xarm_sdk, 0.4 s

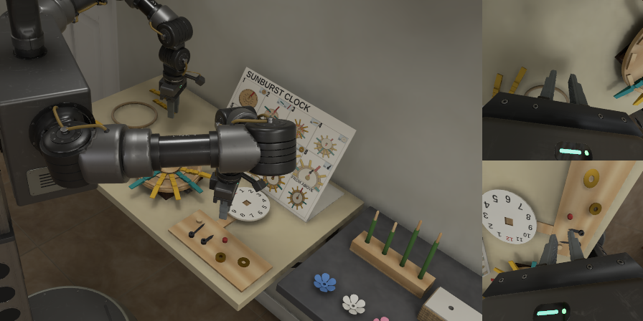R 451 -199 98, 0 0 -100, -64 -77 0, 21. L 497 298 78, 0 -1 -100, -70 -71 0, 24. Base. Camera -76 -1122 1138, 40 66 -63, 89 -44 10
right.set_servo_cartesian([451.3, -199.1, 97.5, 179.8, 0.1, -39.5])
right.set_gripper_position(163)
left.set_servo_cartesian([497.5, 297.8, 77.8, 179.8, -0.2, -44.5])
left.set_gripper_position(189)
base.move(0.0, 0.0, 0.0)

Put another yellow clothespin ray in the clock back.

right.set_servo_cartesian([451.2, -199.7, 97.2, 179.8, 0.1, -39.5])
left.set_servo_cartesian([510.5, 410.3, 76.6, 180.2, -0.1, -61.7])
left.set_gripper_position(212)
